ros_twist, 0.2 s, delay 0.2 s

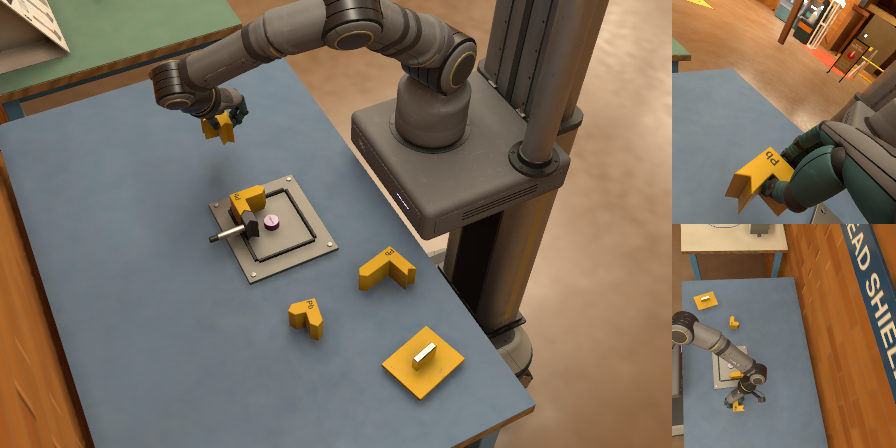R 397 -174 100, 6 -24 -97, -98 -18 -1, 15, tips 14 25 104, 15 54 105, 3 51 105. Base. Camera 676 869 1082, -28 -57 -77, -90 44 0

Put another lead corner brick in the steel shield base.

twist: {linear: {x: 0.010, y: -0.006, z: -0.005}, angular: {x: 0.01, y: 0.02, z: 0.00}}
gripper: {position: 0.000}
thumb: {thumb_x: 0.000, thumb_y: 0.000, thumb_z: 0.000}
index: {index_x: 0.000, index_y: 0.000, index_z: 0.000}
middle: {middle_x: 0.000, middle_y: 0.000, middle_z: 0.000}
cmd_vel: {linear: {x: 0.003, y: 0.127}, angular: {z: 0.00}}
